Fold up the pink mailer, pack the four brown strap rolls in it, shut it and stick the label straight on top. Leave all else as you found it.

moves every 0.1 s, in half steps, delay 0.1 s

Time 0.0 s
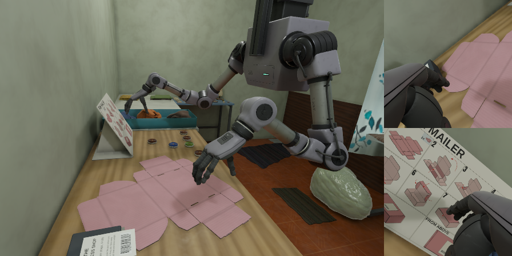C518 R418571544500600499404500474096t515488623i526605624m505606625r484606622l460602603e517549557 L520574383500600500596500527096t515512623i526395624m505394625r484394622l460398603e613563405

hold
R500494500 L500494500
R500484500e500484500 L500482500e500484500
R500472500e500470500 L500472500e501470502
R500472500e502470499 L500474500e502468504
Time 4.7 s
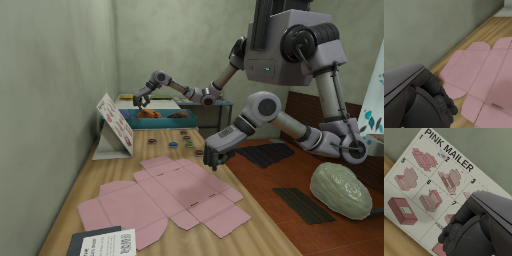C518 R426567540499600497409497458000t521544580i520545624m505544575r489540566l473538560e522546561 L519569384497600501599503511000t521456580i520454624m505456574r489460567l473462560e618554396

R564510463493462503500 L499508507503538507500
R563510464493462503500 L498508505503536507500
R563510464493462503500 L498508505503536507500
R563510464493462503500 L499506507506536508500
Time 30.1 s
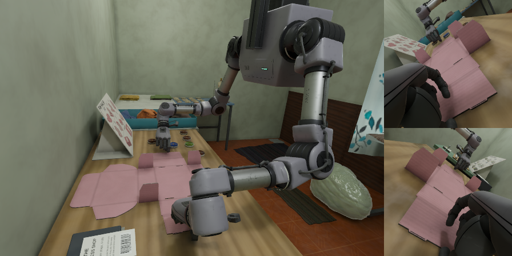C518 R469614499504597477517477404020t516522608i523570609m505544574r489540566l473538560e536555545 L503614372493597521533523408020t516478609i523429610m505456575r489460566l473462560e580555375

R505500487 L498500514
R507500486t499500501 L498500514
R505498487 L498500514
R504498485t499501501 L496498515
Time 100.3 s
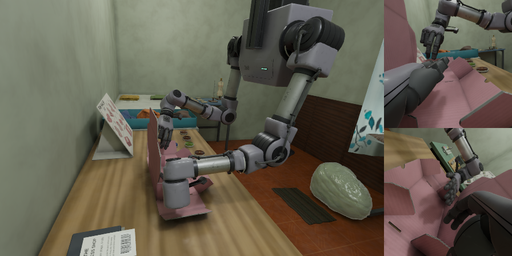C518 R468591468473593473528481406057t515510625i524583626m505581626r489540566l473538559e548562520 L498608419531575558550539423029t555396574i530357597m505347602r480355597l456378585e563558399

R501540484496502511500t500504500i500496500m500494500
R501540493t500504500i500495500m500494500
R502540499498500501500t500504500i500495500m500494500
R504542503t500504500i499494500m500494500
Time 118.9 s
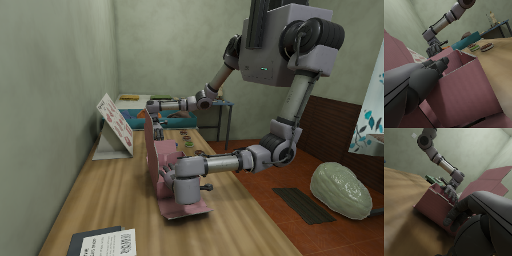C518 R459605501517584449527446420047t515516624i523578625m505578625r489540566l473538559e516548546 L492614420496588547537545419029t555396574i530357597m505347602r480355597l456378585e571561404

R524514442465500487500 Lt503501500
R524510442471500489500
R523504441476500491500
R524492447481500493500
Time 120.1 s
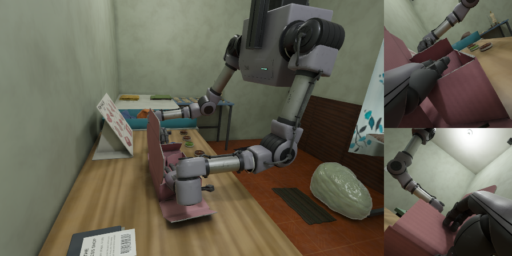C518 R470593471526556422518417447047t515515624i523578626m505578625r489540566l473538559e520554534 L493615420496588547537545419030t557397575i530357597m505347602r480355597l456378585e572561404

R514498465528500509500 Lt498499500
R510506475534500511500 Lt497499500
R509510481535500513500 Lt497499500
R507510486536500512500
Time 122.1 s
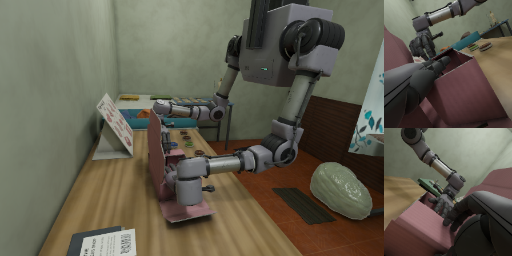C518 R472595463516586451527449419047t515516624i523578626m505578625r489540566l473538559e532559525 L493615420495588547537546419030t556397575i530357597m505347602r480355597l456378585e572561404

Lt500500499
Lt503502500
Lt506502500
R504502500m500499500
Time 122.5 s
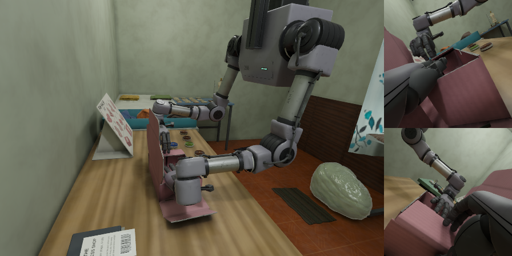C518 R472595463516586451528449419047t515516624i523578626m505578625r489540566l473538559e532559525 L492615420496588547537545419028t552395574i530357597m505347602r480355597l456378585e572561404

R509504487504498500500 Lt505502500
R515506471511498504500
R516508468519498507500 Lt501501500
R512510479526500508500 Lt502501500
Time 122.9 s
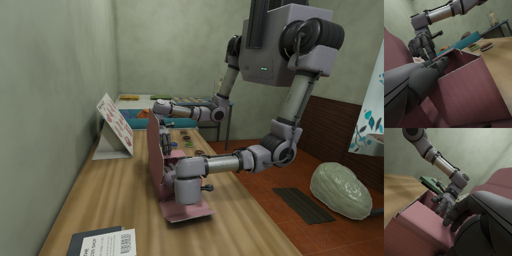C518 R474596459514590458530456415047t514516624i523578626m505578625r489540566l473538559e534560518 L492615420496588547537545419029t555396574i530357597m505347602r480355597l456378585e572561404

R508514489528500509500t501502500 Lt503501500
R507518492529500511500 Lt503501500
R506522493531500510500m500501500
R505526496531500510500 Lt503501501
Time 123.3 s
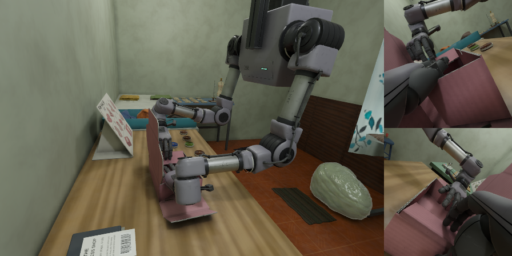C518 R474599458508596475532474409046t515516624i523578626m505577625r489540566l473538559e537560509 L492615420496588547537545419029t555396574i530357597m505347602r480355597l456378585e572561404

R504520498520500506500
hold
R504504503503500501500i500499499
Rm500499500
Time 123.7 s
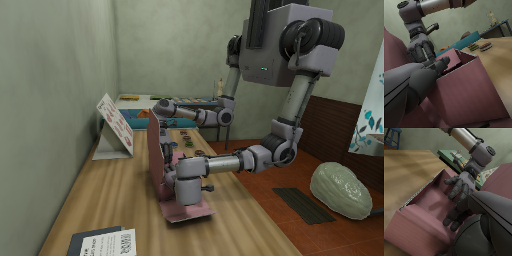C518 R474602458505599486532486407047t515516624i523578626m505578625r489540566l473538559e539560501 L492615420496588547537545419030t557397575i530357597m505347602r480355597l456378585e572561404

hold
hold
R504508503t500501500
R503512505i500496500
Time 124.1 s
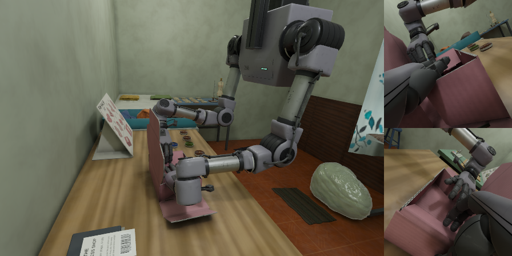C518 R474603458504599487533486406046t515516624i523577625m505578625r489540566l473538559e539560501 L492615420495588547537545419030t557397575i530357597m505347602r480355597l456378585e572561404

R502510508t501500500 Lt501500500
R501504506t500506499i500499500m500497499
R501502506t500508499i500499500r500500498l500500499 Lt501500500
R500502509t500508499i500498500m500496499l500500498
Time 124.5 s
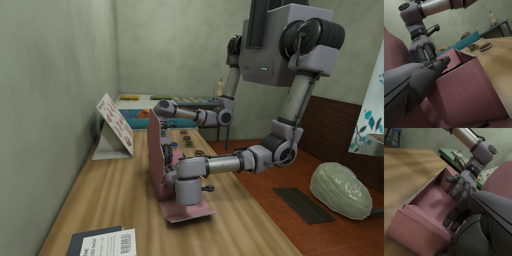C518 R474604459505599487532486406043t515518624i523576625m505577625r489540566l473538559e539560502 L493615420495588547537545419030t558397574i530357597m505347602r480355597l456378585e572561404

R500502509i500496500r500500498
R502502508i500495500m500495500r500500498
R501502511 Lt501500500
R501502511t500503500i500495500m500495500r500500499
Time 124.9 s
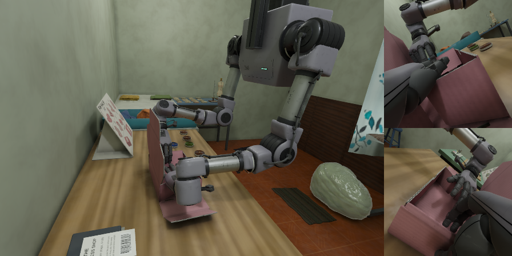C518 R474604460504599486533486407037t515523624i523575625m505575625r489540563l473538557e539560503 L492615420496588547537545419029t556396574i530357597m505347602r480355597l456378585e572561404

R501502511t500504499i500496499l500501499
R501502511t500504500i500495499m500495499 Lt499500500
R499502512 Lt497499500
R499502512499498498500
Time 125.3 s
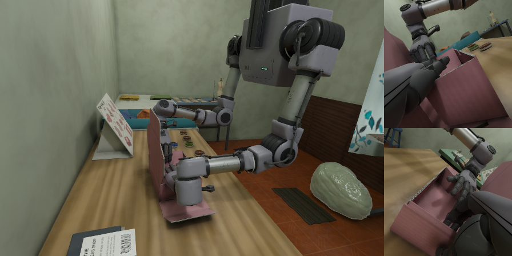C518 R474603461504599486533486407031t515527623i523574625m505574625r489540563l473538557e539560504 L493615420495588547537545419029t557396574i530357597m505347602r480355597l456378585e572561404

R499502512491498495500 Lt497499500
R500500513481500493500 Lt502501500
R500500513473502490500 Lt505503500
R501500511473500490500t500502500i500495500m500495499 Lt506503500
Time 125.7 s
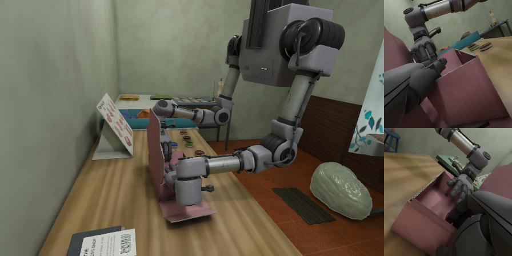C518 R473603462509596475532473409030t515528623i523573625m505573625r489540563l473538557e536560512 L492615420495588547537545419028t552395574i530357597m505347602r480355597l456378585e572561404

R503500505492500497500m500494499 Lt505502500
R504502500516500506500t500504499i500494499m500494499r500500499 Lt507503500
R505502496527500510500t500505499i499493499m500492499 Lt507503500
R503502496527500510500t500506499i499493499m500493499l500500499
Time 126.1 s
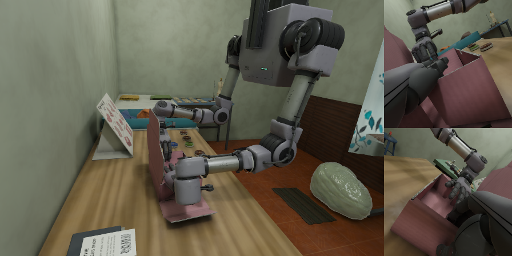C518 R473603463508597477533476409024t516531623i523570625m505570625r489540562l473538557e536560512 L492615420496588547537545419029t555396574i530357597m505347602r480355597l456378585e572561404

R504502500516500506500t500506499i499494499m500494499r500501499 Lt507503500
Rt501506498i499493499m500493498 Lt507503501
R504502503502500499500t501508498i499493499m500493498l500500499
Rt501508498i499493499m500493498r500500499 Lt502501501
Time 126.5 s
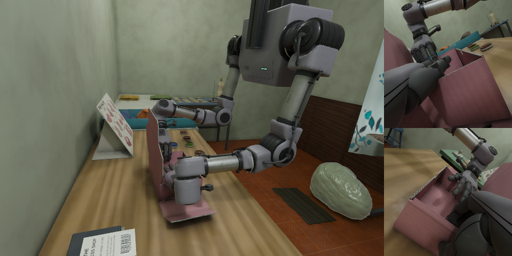C518 R473603463504599486533486407014t515536622i522565625m505566625r488541561l473538556e538560506 L492615420496588547537545419031t561398574i530357597m505347602r480355597l456378585e572561404

Rt501509497i499493498m500493498 L503502501500500500500t498499500
Rt501511497i499493498m500493498r500500499l500500499 Lt496498500
Rt502512496r500500499 L502502504t496498500
Rt502513495i500494498m500494498 Lt496498500
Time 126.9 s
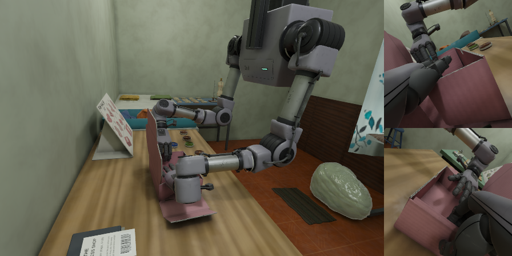C518 R473604463505599487533486407007t515538622i522561624m505561624r488541560l473538555e538560505 L492614420496589546537544418030t559398574i530357597m505347602r480355597l456378585e572561405

Rt502515495i500493499m500493498r500500499 Lt495498500
Rt502515494i499493498l500501499 Lt496499500
Rt502517494i499492498m500492497r500500499
Rt502518493i499491497m500491496 L504506500502500499500
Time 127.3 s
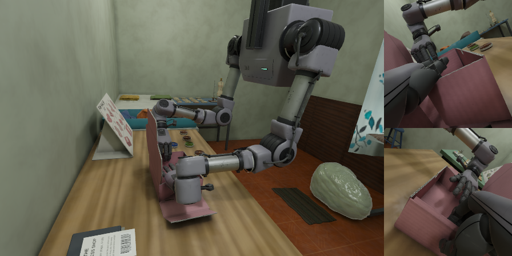C518 R473604463505599487533486407005t515539622i522560624m505560624r488541559l473539554e538560506 L492614420496588547537545419028t554396574i530357597m505347602r480355597l456378585e572561404

Rt502519492i499490497m500490496l500500499 L512514501504498500500
Rt503520491i499489496r500501499 L514516502t499500500
R504502498t503521491i499488496m500489495 L514516502504500498500
Rt503523490m500488495r500501499
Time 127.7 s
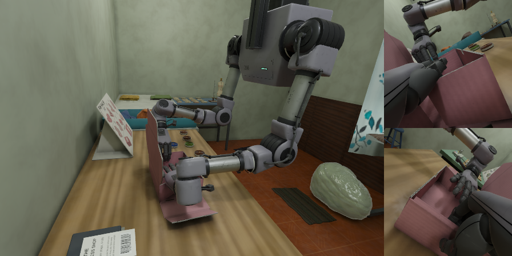C518 R473604463505599487533486407004t515540622i522559625m505559625r488542558l472539553e538560506 L492614420495588547537546419028t551395574i530357597m505347602r480355597l456378585e572561404

Lt502500500
Rt504525488i499487495m500487494r500500499l500501499 Lt503501500
R504504498
R505510497502500499500t504527486i499486494m500486493r500500499 L512516503t504502500
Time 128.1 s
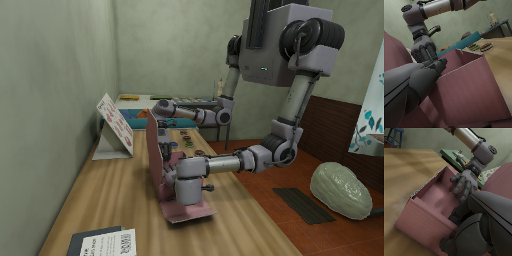C518 R473604463505599487533486407003t515541622i521558625m505559625r488542557l472540552e538560505 L492615420495588547537545419028t551395574i530357597m505347602r480355597l456378585e572561404

R507516497503500501500 Lt506502501
R508522498503500501500
R510528498504500500500i499485493m500485492r500500499l500500499
R512534497 Lt502501500
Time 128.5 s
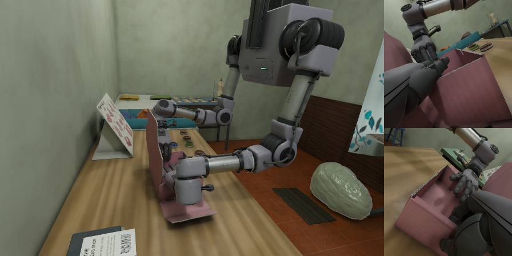C518 R473604463503599488534487407002t515541622i521558624m505558624r488543556l472540552e539560505 L492615420496588547537545419029t556396575i530357597m505347602r480355597l456378585e572561404

R512536497
hold
R511534499503502496500
hold
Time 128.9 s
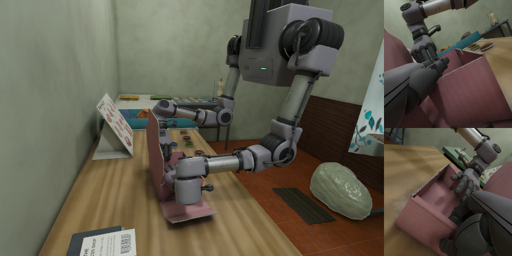C518 R473604462502599489534489407003t515540622i521557624m505558624r488543555l472540551e539560503 L492615420495588547537545419029t556396574i530357597m505347602r480355597l456378585e572561404

Lt502501500
R511534499t502515494i499493498m500493497
R511536499t500501500i500499500m500499500r500500501 Lt501500500
Rt500499500i500501500m500501500 Lt501500500
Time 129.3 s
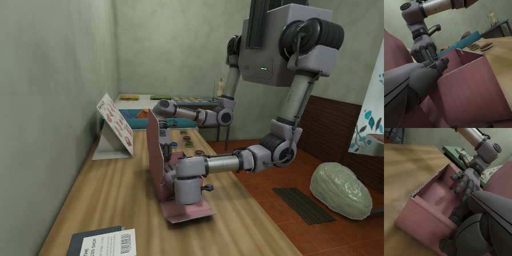C518 R473604462501599489534489407004t515539622i521558624m505558624r488543555l472540551e540560503 L492615420496588547537545419029t555396574i530357597m505347602r480355597l456378585e572561404

R511534499t500501500r500500501 Lt502501500
R510530502
R511530504i500499500m500499500
R511532504t500506498m500499500
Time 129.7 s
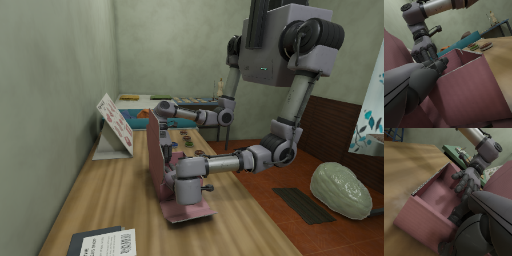C518 R473605462500599488534489407009t515535623i521558624m505559624r488543554l472540551e540560503 L492615420495588547537545419029t554396574i530357597m505347602r480355597l456378585e572561404

Ri500498500 Lt502501500
Rt501507498
Rt501508497 Lt503501500
Rt501509497
R511518506502500490500t500498501i500501502m500500502r501497513l501497509
R510498507499500487500t500497501i500499501m500498501
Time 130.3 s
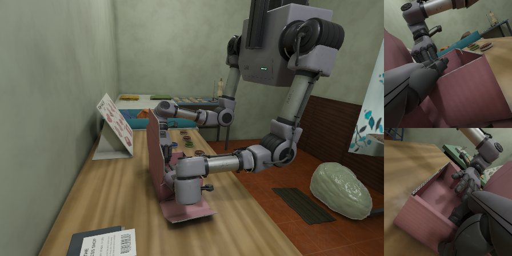C518 R473605462499599488534489407007t515535623i521557624m505558624r488543554l472540551e541560503 L492615420496588547537545419029t555396574i530357597m505347602r480355597l456378585e572561404

R511488504497500488500i500503501m500497501
hold
Rt501512497i499494498m500495497r500500499l500501499 L514508498504496500500
Rt503525491i499486495m500490494r500500497l500500498 L516496492504492500500t503502500
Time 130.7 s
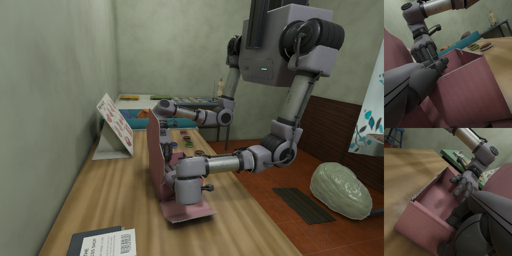C518 R474604462504599487534486407010t515532624i522559625m505556626r489540566l473537560e539560505 L492615420496588547537545419029t555396574i530357597m505347602r480355597l456378585e572561404

R504504503t504533485i498481493m500485491l500500497 L517476490504492500500
R501504502m500484491r500500497 L507452490t501501500
R498504501i499483493r500500497l500500498 L502438486t500499500
Rm500484491l500500498 L507434472499500503500t498498500
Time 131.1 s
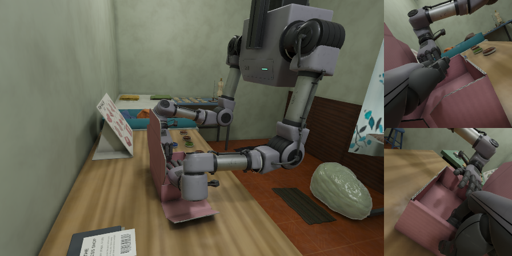C518 R475604462505599487534486407003t515537623i521556625m505556625r489540563l473537557e539560505 L495608418494588548540546421030t557397574i530357597m505347602r480355597l456378585e577562403

Rr500500497l500500498 L516442450495500503500t499499500
Rl500500498 L521454431493500503500
Rr500501497l500501498 L524464418491502504500t501500500
L525468413491502504500t499500500
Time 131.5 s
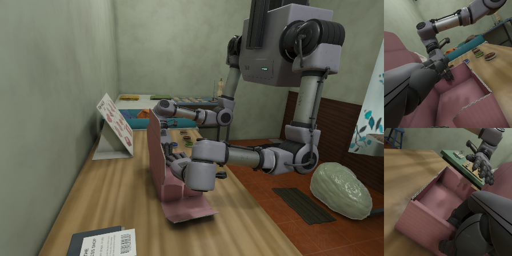C518 R474604462505599487534486407003t515537623i521556625m505556625r489540559l473537554e539560505 L498596407492589544539543419029t556396574i530357597m505347602r480355597l456378585e583561394

L525468413489502505500t499500500
Rr500501498l500501498 L525466413489502505500t498499500
L525466413489502505500t499500500
L525468413488502503500t501500500
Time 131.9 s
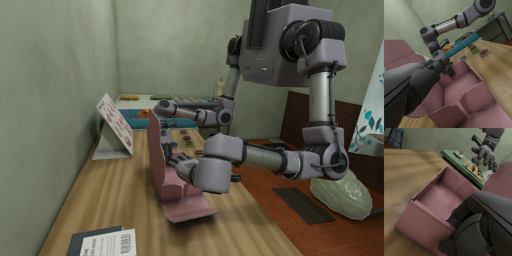C518 R474604462505599487534486407003t515537623i521556625m505556625r488541557l473539552e539560505 L503589388489592537536538415029t556396574i530357597m505347602r480355597l456378585e590555375

Rr500501499l500501499 L520476435492502502500t501500500
L510488469496500502500
Lt499500500
hold
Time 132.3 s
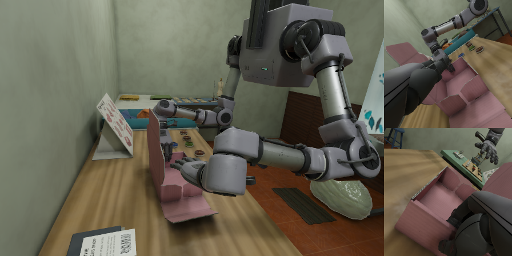C518 R474604462505599487534486407003t515537623i521556625m505556625r488542556l472540551e539560505 L507585377488594532535535413029t556396574i530357597m505347602r480355597l456378585e595547361

L500502500
hold
hold
L499502498
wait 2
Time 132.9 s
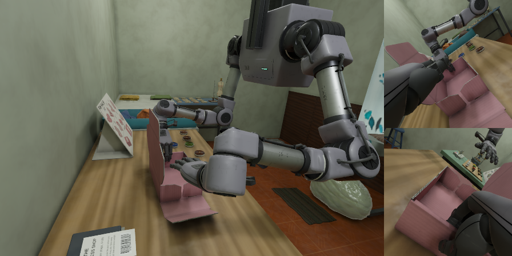C518 R474604462505599487534486407003t515537623i521556625m505556625r488543556l472540551e539560505 L506585376488594532535535413029t556396574i530357597m505347602r480355597l456378585e595547361

L500500500
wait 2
Lt510507505i499505506m500502503r500502502
Lt523532521i498514515m500513512r502521516l501506507
Lt514563538i497528523m500526519r507572519l509542519
Rt505529486i499482492m500484492l500501500 Lt480586545i497530521m500537519r509598485l516576501
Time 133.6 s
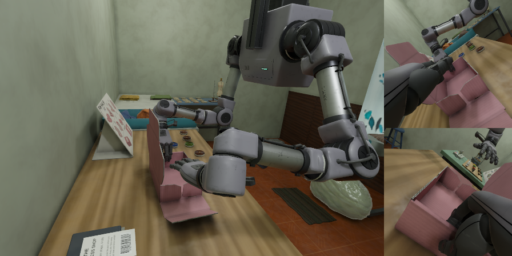C518 R474604462505599487534486407003t515537623i521556625m505556625r488543556l472540551e539560505 L506585376488594532535535413033t566405580i530362603m505350606r480360602l456379586e595547361

Lt442587531i498520512m500534512r506577455l515573472
Li499513506r502535453l508543460
Lt469530499
Lt487511497r500501493
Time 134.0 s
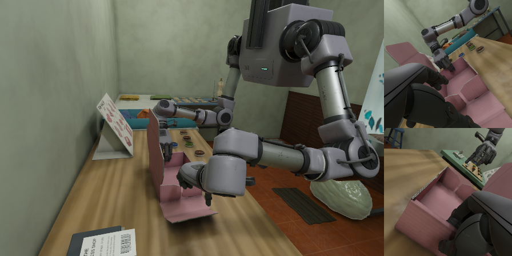C518 R474604462505599487534486407003t515537623i521555625m505556625r488543556l472541551e539560505 L506585376488594532535535413095t529501626i526391623m505391625r489459575l473461572e595547361

Lt494499500i500503501m500502500r500500495l500500494
L501508497503500501500t495493501i500505501m500506500
L501514497505500502500t498489501i499508501m500509500r500500498
L503516496505500502500t499489500i499509500m500511500
